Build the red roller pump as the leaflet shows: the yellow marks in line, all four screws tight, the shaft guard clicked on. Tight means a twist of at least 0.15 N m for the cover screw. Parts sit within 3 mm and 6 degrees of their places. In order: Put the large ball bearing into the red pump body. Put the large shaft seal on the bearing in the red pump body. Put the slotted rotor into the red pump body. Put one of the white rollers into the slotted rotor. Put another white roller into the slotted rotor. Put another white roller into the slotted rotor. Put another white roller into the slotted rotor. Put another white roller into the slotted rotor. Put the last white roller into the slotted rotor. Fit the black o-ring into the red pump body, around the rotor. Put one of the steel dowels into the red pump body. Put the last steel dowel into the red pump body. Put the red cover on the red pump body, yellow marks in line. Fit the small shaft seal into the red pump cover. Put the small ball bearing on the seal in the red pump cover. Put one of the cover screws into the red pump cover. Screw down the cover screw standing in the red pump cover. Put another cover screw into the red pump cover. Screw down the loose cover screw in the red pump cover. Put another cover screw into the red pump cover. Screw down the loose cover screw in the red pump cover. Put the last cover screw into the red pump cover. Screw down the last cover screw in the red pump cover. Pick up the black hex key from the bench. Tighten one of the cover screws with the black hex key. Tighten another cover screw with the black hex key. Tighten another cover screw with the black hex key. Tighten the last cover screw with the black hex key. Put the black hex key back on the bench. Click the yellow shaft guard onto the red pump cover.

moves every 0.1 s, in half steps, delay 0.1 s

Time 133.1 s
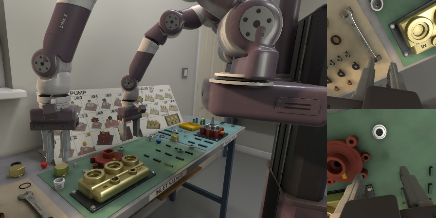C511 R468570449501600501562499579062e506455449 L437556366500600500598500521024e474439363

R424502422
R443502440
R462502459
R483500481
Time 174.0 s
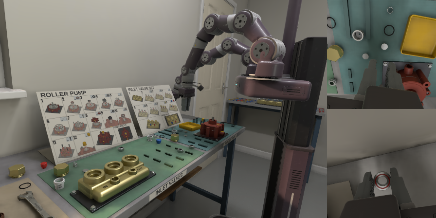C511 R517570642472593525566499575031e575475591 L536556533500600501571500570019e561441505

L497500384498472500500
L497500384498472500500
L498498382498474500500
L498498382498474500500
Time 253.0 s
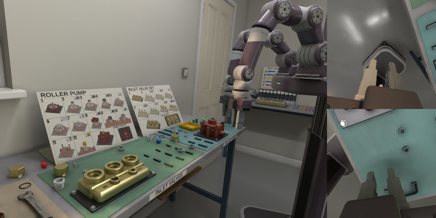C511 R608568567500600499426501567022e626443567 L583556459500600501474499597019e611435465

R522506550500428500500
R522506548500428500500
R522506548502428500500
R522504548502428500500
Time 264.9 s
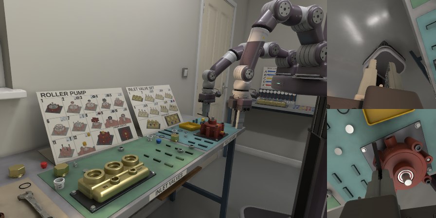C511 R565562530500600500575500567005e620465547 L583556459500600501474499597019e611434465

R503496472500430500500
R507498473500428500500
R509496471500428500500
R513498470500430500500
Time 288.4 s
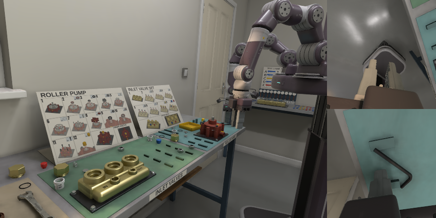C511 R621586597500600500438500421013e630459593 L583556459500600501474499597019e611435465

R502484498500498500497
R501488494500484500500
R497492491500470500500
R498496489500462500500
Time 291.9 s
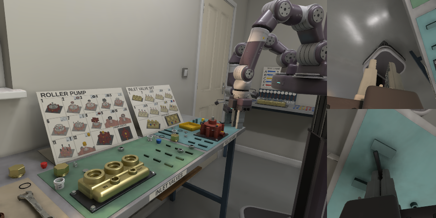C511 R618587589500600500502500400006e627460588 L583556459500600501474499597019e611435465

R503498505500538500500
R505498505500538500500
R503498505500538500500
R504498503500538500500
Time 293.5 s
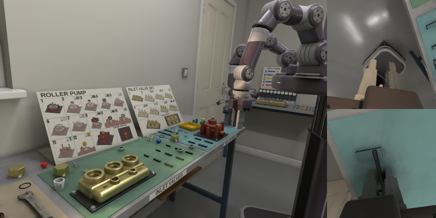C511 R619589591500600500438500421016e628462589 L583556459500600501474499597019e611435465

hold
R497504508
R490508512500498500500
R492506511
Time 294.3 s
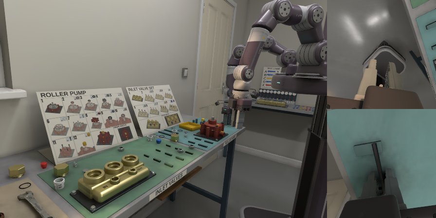C511 R617590593500600500439500421016e626463590 L583556459500600501474499597019e612435465

R502498500500500500484
hold
hold
hold
hold
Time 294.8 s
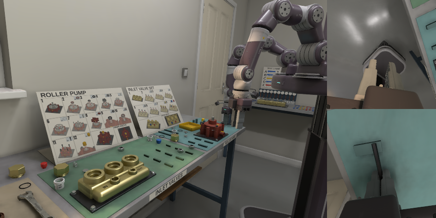C511 R617590593500600500439500421006e626463590 L583556459500600501474499597019e611435465

hold
R504484501500502502500
R502466500500506502500
R502438498500526500500
R499416496500546500500
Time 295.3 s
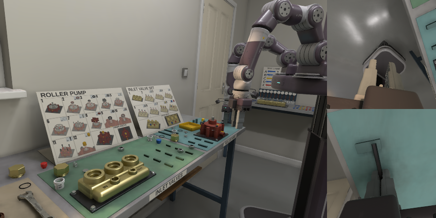C511 R617585593499600500436500423006e626460590 L583556459500600501474499597019e611435465

R487416484500560500500
R475432469498564498500
R457458454498564498500
R443478444498566500500
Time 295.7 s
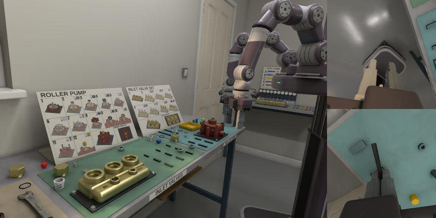C511 R613570589499600500410500457006e627445587 L584556459500600501474499597019e611435465

R432492434498566500500
R425494426498566500500
R424492424498568502500
R424492424498568502500
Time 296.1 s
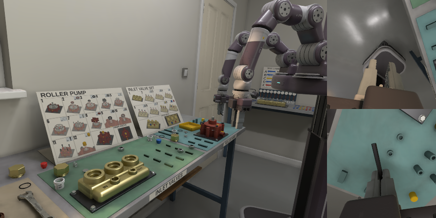C511 R598568575501600501400501503006e624445575 L583556459500600501474499597019e611435465

R423494426498568502500
R423494426498566502500
R423494426498566502500
R423492426500566502500
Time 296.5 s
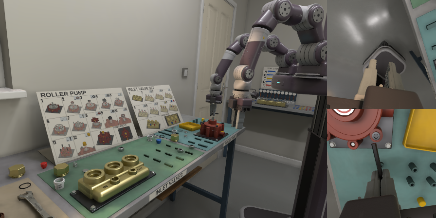C511 R582567560500600500413500549006e621450565 L583556459500600501474499597019e612435465

R425492428500566502500
R430494433498562502500
R448496451498546502500
R467496468498530502500
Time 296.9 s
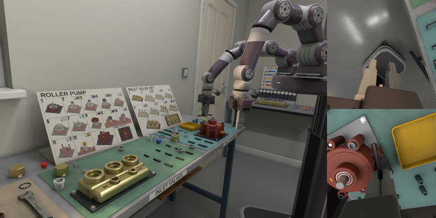C511 R568566547501600501440500580006e618461556 L583556459500600501474499597019e612434465

R484498485
R497498495500506502500
hold
hold
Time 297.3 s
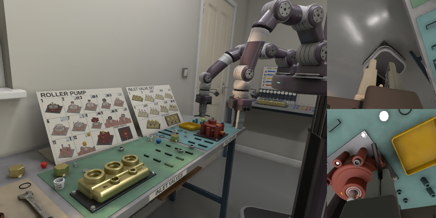C511 R563566542500600500452500588006e617467554 L583556459500600501474499597019e612434465

R502510500
R504524501
R504530499
R505526497
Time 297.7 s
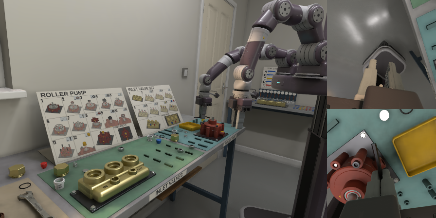C511 R563569542500600501452500588006e617469554 L583556459500600501474499597019e612434465

R510516490
R515504484
R510496488
R510494490
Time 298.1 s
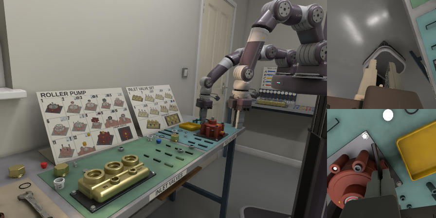C511 R563572541499600501451499587006e618472553 L583556459500600501474499597019e612434465

R512488490496502497500
R512482490
R512478490
R512480488
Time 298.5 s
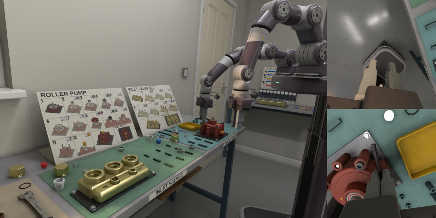C511 R564570541499600501450499587006e618469552 L583556459500600501474499597019e612434465

R513480486
R512480488
R510480488
R510484488
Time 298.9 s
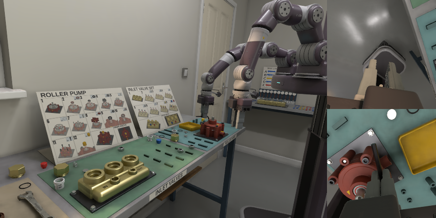C511 R565566539500600501451499587006e618465552 L583556459500600501474499597019e612434465

R508486487
R510490490
R510494491
R510496491
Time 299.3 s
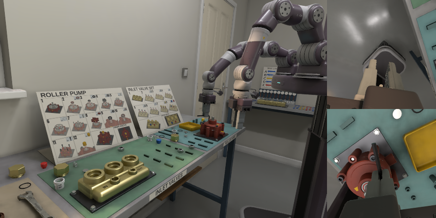C511 R566564536500600500451500587005e619463550 L584556459500600501474499597019e612435465

R507496493
R504496499
R499494508
R495490515500500500500
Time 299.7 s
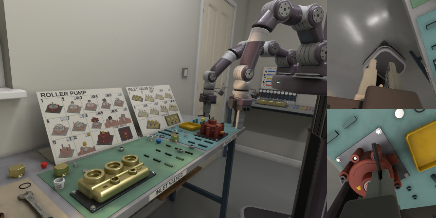C511 R567563535500600500451500587005e619462549 L583556459500600501474499597019e612434465

R501482520500494500500
R510476522500484500500
R531484534502466500500
R548494551502448500500
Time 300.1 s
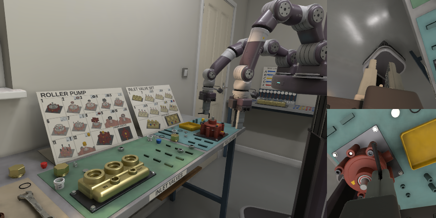C511 R567560539500600500444500583005e619459552 L583556459500600501474499597019e612434465

R564500566502440498500
R570502577502436498500
R574504579502436498500
R574504579502436498500
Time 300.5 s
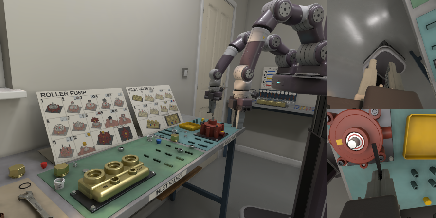C511 R580560552500600500414499552005e622448558 L583556459500600501474499597019e612435465

R574504579502434498500
R573502581502434498500
R573504581502436498500
R572504579504436501500
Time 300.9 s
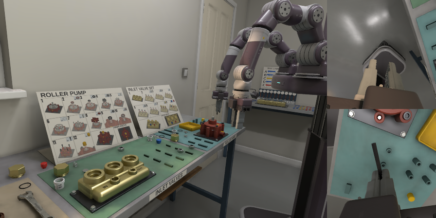C511 R595561568500600501400500507005e625441568 L583556459500600501474499597019e612435465

R563506570504434501500
R555510560502434498500
R546522550502438498500
R541536545502440500500
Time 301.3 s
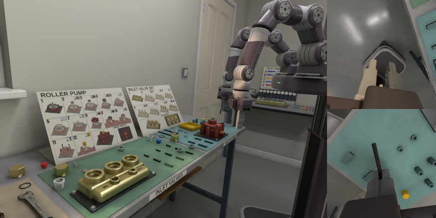C511 R607563581499600502406500466005e627438578 L584556459500600501474499597019e611435465

R532558538502440500500
R526572529502444500500
R515564517502458500500
R505542507502472502500
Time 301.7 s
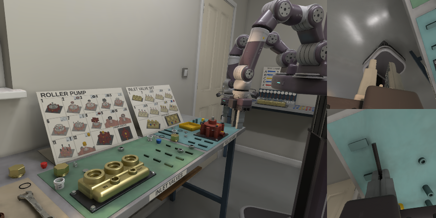C511 R614576589499600502431500427005e627448585 L583556459500600501474499597019e611435465

R502520502502486502500
hold
hold
hold
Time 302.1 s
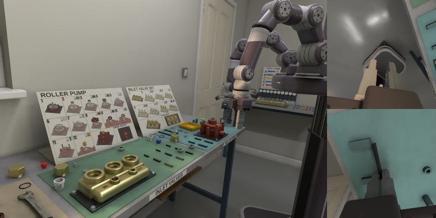C511 R614580589498600502438500421005e629454585 L584556459500600501474499597019e612435465

R502512500498500500500
R504522501
R507518507
R510506512
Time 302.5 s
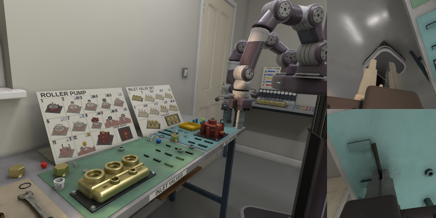C511 R614583589498600501438500421005e627456586 L583556459500600501474499597019e611435465

R515502517
R517504519
R522510524
R524514528
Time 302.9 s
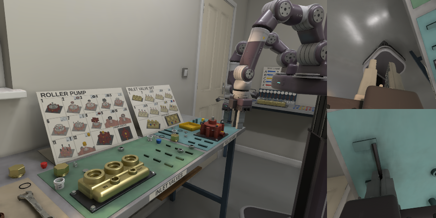C511 R616584592496600501439498421006e629458589 L583556458500600501474499597019e612435465

R522518526
R517518521
R514516515
R512514512
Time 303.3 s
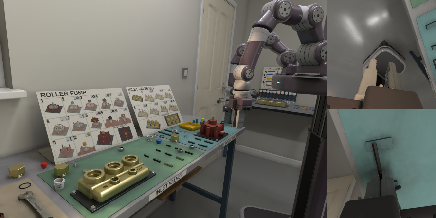C511 R620588597497600501439499421006e632461592 L584556459500600501474499597019e611435465

hold
R503506505502500500512
hold
hold
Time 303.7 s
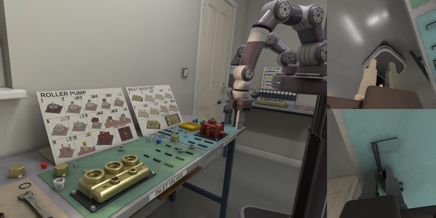C511 R621589598498600501438499422018e633463593 L583556459500600501474499597019e611435465

hold
hold
hold
hold
hold
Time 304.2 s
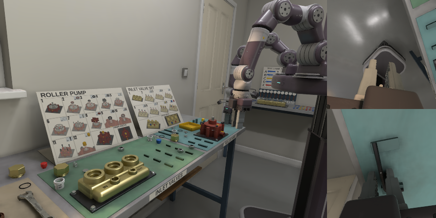C511 R621589598497600502438500421018e634463593 L583556459500600501474499597019e612435465

hold
R500498500
hold
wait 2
R504484501
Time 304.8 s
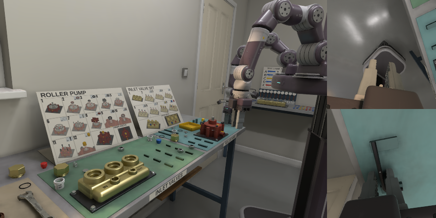C511 R621589598497600502438500421018e634463593 L583556459500600501474499597019e611435465

R504466501500506500500
R502440500498528500500
R500426500498550500522
R487426506498564498500
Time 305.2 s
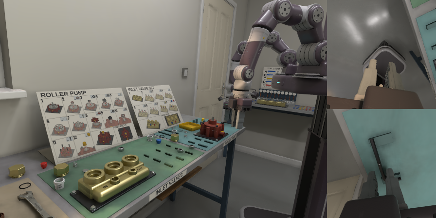C511 R621580598497600501428499430018e634456593 L584556459500600501474499597019e611435465

R472438511498568498500
R457466517498570498500
R444490521498570500500
R429506524498570500500
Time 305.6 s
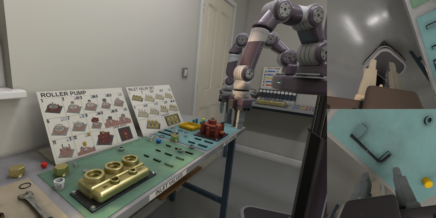C511 R615570600499600502406500466040e629444594 L584556459500600501474499597019e611435465

R420510529498570500500
R416512530498568502500
R416512530498568502500
R416512528498566502500
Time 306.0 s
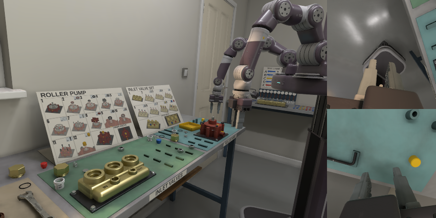C511 R596573606500600500402500522040e625451596 L583556459500600501474499597019e612435465

R422512527500562502500
R441508523500548502500
R461504514500532502500
R483500507502516502500
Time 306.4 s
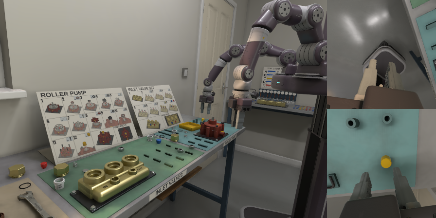C511 R582575612500600500419501558040e622461597 L583556459500600501474499597019e612435465

R496500501
hold
hold
R502512500
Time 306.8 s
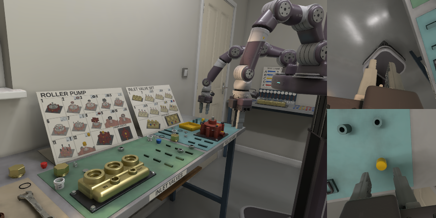C511 R580576612500600500421500562040e621463597 L584556459500600501474499597019e612434465

R502526500
R502542500
R502548502
R502542500
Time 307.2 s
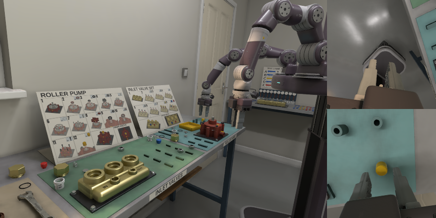C511 R580582612500600500421500562040e621468597 L583556459500600501474499597019e612435465

R502530500
R502516500
hold
hold
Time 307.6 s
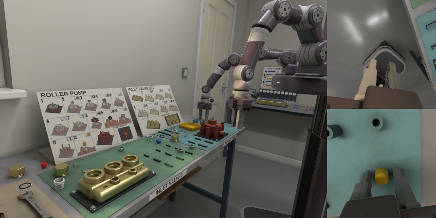C511 R580588612500600500421500562040e621475597 L583556459500600501474499597019e612434465

R502498500498500500500
hold
R502498500
R504498499500500500460
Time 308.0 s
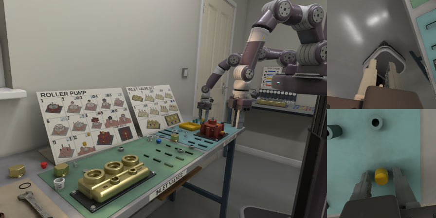C511 R580588612500600500421500562040e621476598 L583556459500600501474499597019e612435465

hold
R502498500
hold
hold
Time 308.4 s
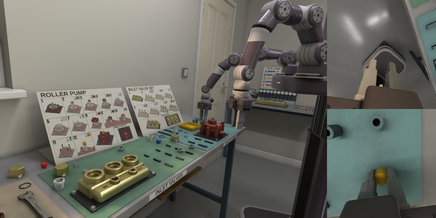C511 R580588612500600500421500562022e621476598 L583556459500600501474499597019e612435465

hold
R502482500
R502464498
R501434492
R501414482500500500500
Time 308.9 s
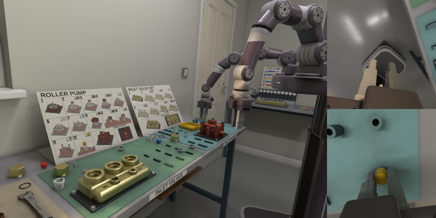C511 R580585612500600500421500562022e621472598 L583556459500600501474499597019e612435465

R500406462
R502412441
R501430421
R500452405
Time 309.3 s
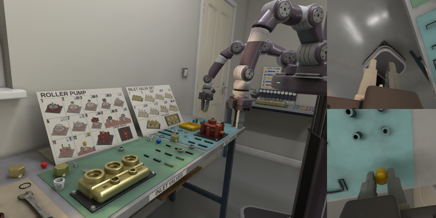C511 R580567605499600500421499562022e622454593 L584556459500600501474499597019e612435465

R500472394
R500484391
R501490389
R499492388
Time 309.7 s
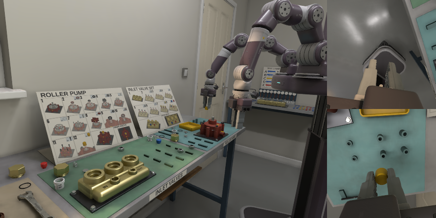C511 R579560584500600501421499562022e621447579 L583556459500600501474499597019e612435465

R500492391
R500492391
R501492389
R500494391498500502500
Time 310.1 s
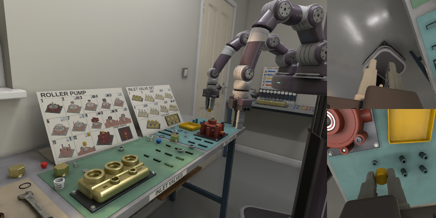C511 R578558561500600501421499562022e621446565 L583556459500600501474499597019e612435465

R500494392
R499492400
R501494423
R502496452
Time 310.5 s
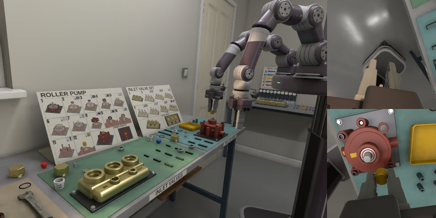C511 R577557542499600501421499562022e623448551 L583556459500600501474499597019e612435465

R502496478
R503498494
hold
hold
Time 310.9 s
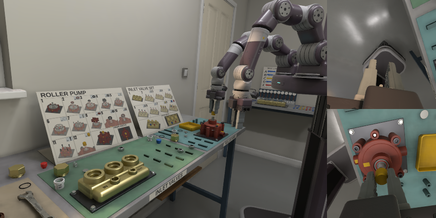C511 R577557533499600500421499562022e623449548 L583556459500600501474499597019e612434465

R502498500
hold
R502502500
R504510503
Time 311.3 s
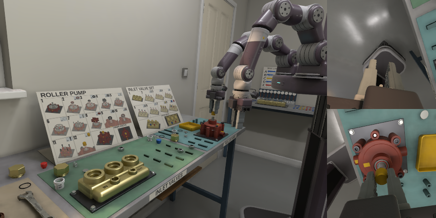C511 R577557532499600500421499562022e623449548 L583556459500600501474499597019e612435465

R504514503
R502512502
R502510500
R502510500
